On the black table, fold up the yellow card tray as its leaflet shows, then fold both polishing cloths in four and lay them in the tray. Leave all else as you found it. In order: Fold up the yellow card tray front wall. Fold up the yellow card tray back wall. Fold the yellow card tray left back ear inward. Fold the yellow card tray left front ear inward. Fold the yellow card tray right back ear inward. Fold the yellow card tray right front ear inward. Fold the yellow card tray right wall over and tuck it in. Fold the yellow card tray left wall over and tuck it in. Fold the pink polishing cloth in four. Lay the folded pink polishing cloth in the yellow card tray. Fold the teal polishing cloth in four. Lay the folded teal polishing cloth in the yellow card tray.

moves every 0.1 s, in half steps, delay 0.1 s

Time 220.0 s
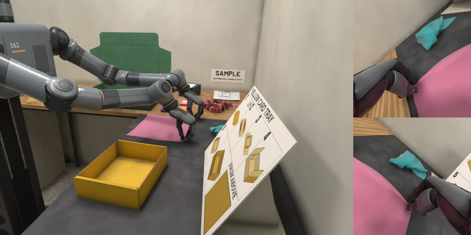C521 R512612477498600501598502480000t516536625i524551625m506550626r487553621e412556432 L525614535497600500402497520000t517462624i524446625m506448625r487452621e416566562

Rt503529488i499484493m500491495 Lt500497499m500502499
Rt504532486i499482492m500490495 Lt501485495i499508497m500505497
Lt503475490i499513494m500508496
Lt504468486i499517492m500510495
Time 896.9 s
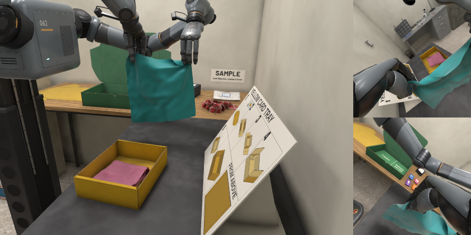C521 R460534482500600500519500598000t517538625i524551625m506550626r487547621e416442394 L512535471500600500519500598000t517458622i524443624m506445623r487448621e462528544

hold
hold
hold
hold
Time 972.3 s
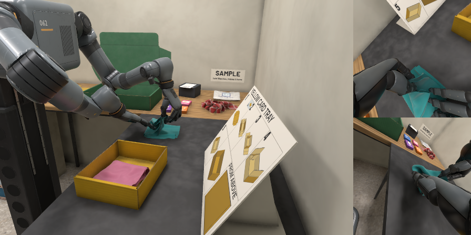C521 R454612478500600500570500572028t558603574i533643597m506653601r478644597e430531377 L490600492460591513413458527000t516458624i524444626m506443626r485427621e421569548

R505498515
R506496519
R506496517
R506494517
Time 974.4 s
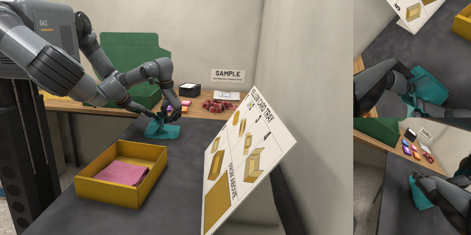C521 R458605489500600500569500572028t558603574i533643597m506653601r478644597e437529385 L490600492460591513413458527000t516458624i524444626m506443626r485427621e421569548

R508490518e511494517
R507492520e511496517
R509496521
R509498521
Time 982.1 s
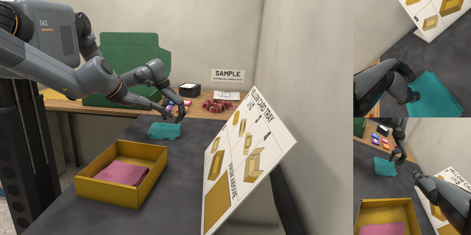C521 R473579422508600506580490559028t558603574i533643597m506653601r478644597e393491350 L495599494485599503403485517036t517479624i526427624m506427625r485427621e412572553

R494492419497506501500 L472500507501498498500
R490492417497506501500 L474502507
R488492419497506501500 L476502506500498500500
R489492421499506502500 L476500506
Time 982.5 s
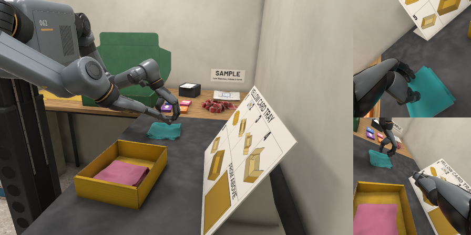C521 R471577404507600504582492556028t558603574i533643597m506653601r478644597e382485350 L489599495486599503402486516036t517479624i526427624m506427625r485427621e406572554

R488494423499506502500 L476502506500498500500
R485492426 L477502504
R484492430500500500500 L477504504
R483492432501498498500 L479502505500498500500
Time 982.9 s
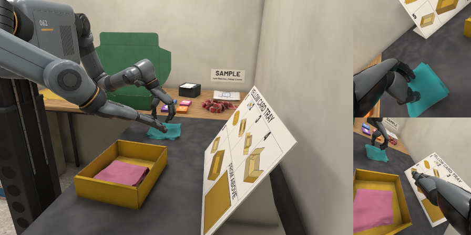C521 R468576388507600505584491554028t558603574i533643597m506653601r478644597e373483351 L484600496486599502402486515036t517479624i526427624m506427625r485427621e402573556

R480492433 L483502504
R480490435501500498500 L491502501
R480490439
R479492441503498499500
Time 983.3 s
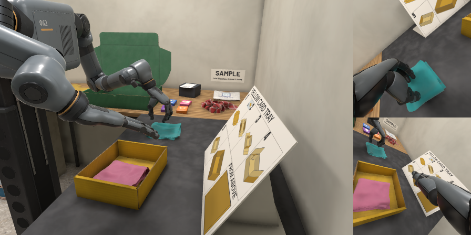C521 R464574375509599505583489555028t558603574i533643597m506653601r478644597e366482352 L482600497486599502402486514036t517479624i526427624m506427625r485427621e399573557

R478494445503498499500
R480492445
R479492449501500498500
R479492454e477510504
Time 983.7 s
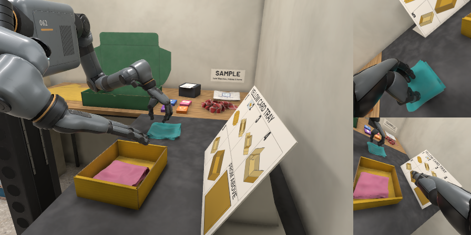C521 R460572363511599507582487555028t558603574i533643597m506653601r478644597e361483353 L482600497486599502402486514036t517479624i526427624m506427625r485427621e399573557

R481494459e480512503
R488496474500500500500e491506501
hold
hold
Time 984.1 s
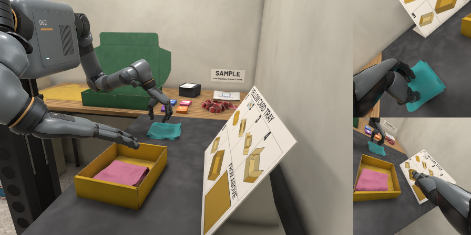C521 R457571357512599507582486555028t558603574i533643597m506653601r478644597e358484354 L482600497486599502402486514036t517479624i526427624m506427625r485427621e399572557

L499500502
Lt498508499i500504500m500505500r500505500
Lt497517500i500504501m500504501
Lt497514501m500504501
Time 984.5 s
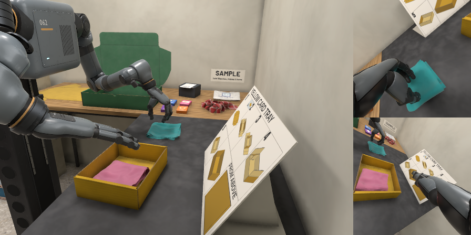C521 R457571357512599507582486555028t558603574i533643597m506653601r478644597e358484353 L482600497486599502402486514041t516487624i526429625m506430625r485430621e399572557

Lt498512500i500504500m500504500
Lt498512499i500504500m500505500
Lt498512498i500504500m500505499
Lt499511498i500504500m500505499
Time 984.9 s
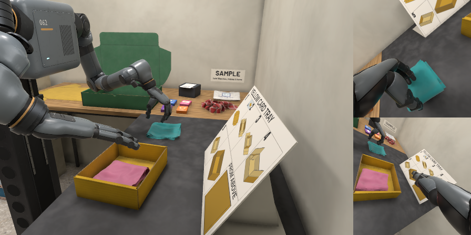C521 R457571357512599507582486555028t558603574i533643597m506653601r478644597e358484353 L482600497486599502402486514053t513504623i525434625m506435625r486432621e399572557

Lt499510498i500505500m500504500
Lt499509498i500505500m500503500
Lt499509497
Lt499507497i500502499
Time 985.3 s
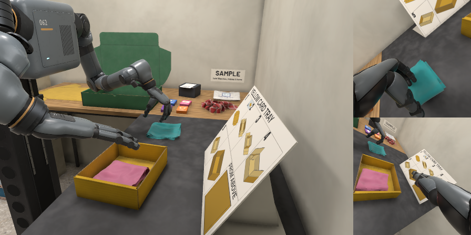C521 R457571357512599507582486555028t558603574i533643597m506653601r478644597e358484353 L482600497486599502402486514060t512515620i525439625m506439625r486432621e399572557

hold
hold
L498512499499502497500
L498524499500502496500
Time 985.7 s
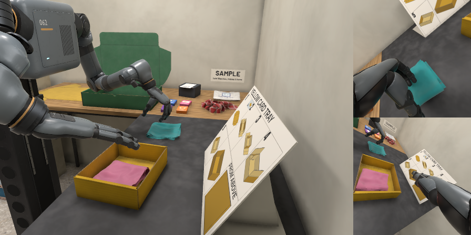C521 R457571357511599507582486555028t558603574i533643597m506653601r478644597e358484353 L482601497487599502402486515063t511520618i525440624m506440625r486432621e399572557

L498530499500500494500
L499530497500500494500
L497530497500502496500
L496528499498502495500
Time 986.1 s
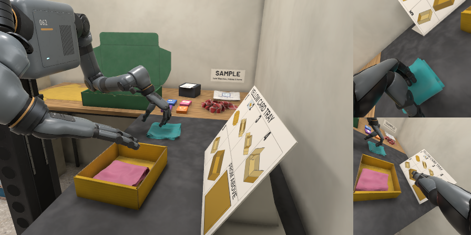C521 R457571357512599507582486555028t558603574i533643597m506653601r478644597e358484353 L482607496490600502402490516063t511520618i525440624m506440625r486432621e395572558

L498526499
L498522499500500496500
hold
hold
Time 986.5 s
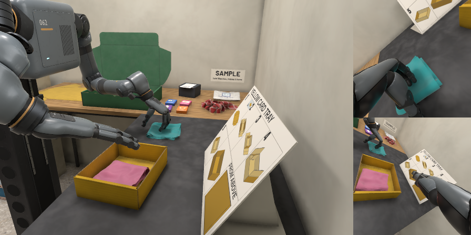C521 R457571357512599507582486555028t558603574i533643597m506653601r478644597e358484353 L481612496493600502402493516063t511520618i525440624m506440625r486432621e393572558

L500500500
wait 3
L500502500
hold
hold
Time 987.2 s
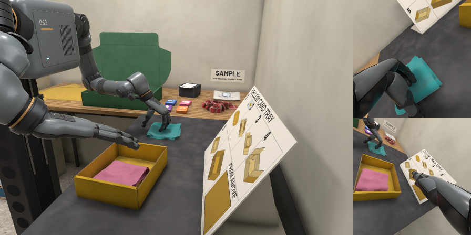C521 R457571357512599507582486555028t558603574i533643597m506653601r478644597e358484353 L481612496493600502402493516063t511520618i525440624m506440625r486432621e393572558

hold
L500502500
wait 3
L500502500
hold
L500502500
hold
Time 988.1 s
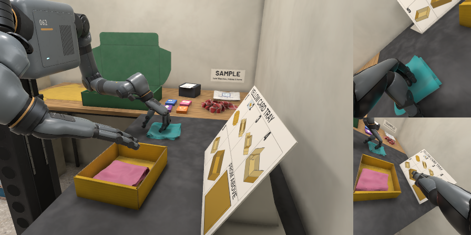C521 R457571357512599507582486555028t558603574i533643597m506653601r478644597e358484353 L482613496494600502402493516063t511520618i525441624m506440625r486432621e393572558

hold
L500504500
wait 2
L495504502
L490504503e496498509
L484504503
L479504505
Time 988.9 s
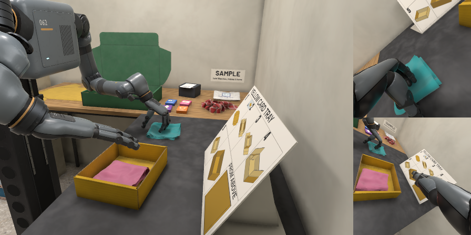C521 R457571357511599507582486555028t558603574i533643597m506653601r478644597e358484354 L481613496494600501402494516063t511520618i525440624m506440625r486432621e392572559

L474504505
L472504507
L470504506
R500500500 L468504505
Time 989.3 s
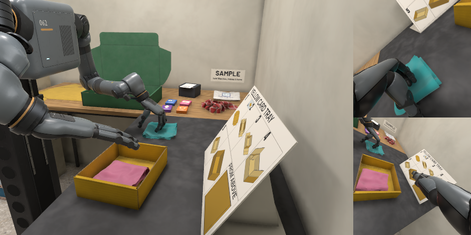C521 R457571357512599507582486555028t558603574i533643597m506653601r478644597e358484354 L475613497494600501402494516063t511520618i525440624m506440625r486432621e387571561

L467504507
L469504508
L481504506
hold
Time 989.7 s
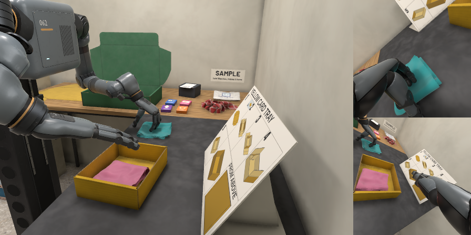C521 R457571357512599507582486555028t558603574i533643597m506653601r478644597e358484354 L469613498494600501402494516063t511520618i525440624m506440625r486432621e382570563

hold
hold
L486504503
L474504505
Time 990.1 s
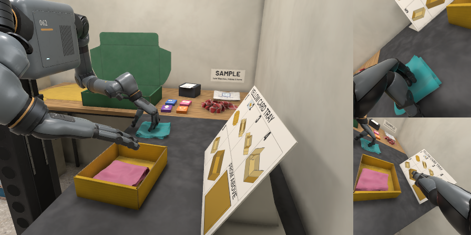C521 R457571357512599507582486555028t558603574i533643597m506653601r478644597e358484354 L469613498494600501402494516063t511520618i525440624m506440625r486432621e381569563

L467504507
L465504508
L463504507501500498500
L461504507500500496500
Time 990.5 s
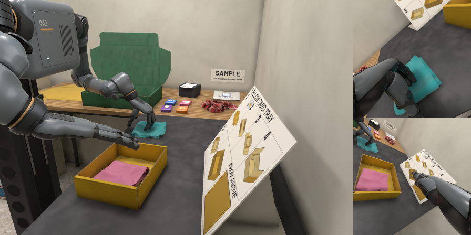C521 R457571357512599507582486555028t558603574i533643597m506653601r478644597e358484354 L462613500494600501401494516063t511520618i525440624m506440625r486432621e375567565

L463504507498500493500
L466504506497500490500
L467506507497500484500
L469506508497500480500e446466514
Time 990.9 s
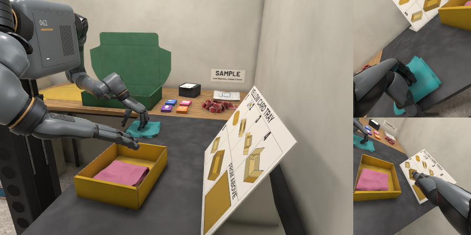C521 R457571357511599507582486555028t558603574i533643597m506653601r478644597e358484354 L456613501500600500401500516064t511520618i525440624m506440625r486432621e367564567

L470508506497500475500e443464509
L472508507495500473500
L474508507497500469500
L474508507496500466500
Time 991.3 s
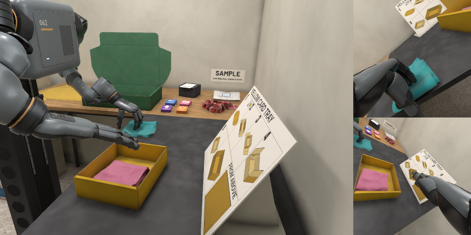C521 R457571357511599507582486555028t558603574i533643597m506653601r478644597e358484354 L450613502520598497403520516064t511520618i525440624m506439625r486432621e351555568

L474506505494500464500e434464471
L473508505494500466500e457468490
L471512504494502466500e495478524
L473514503494502466500
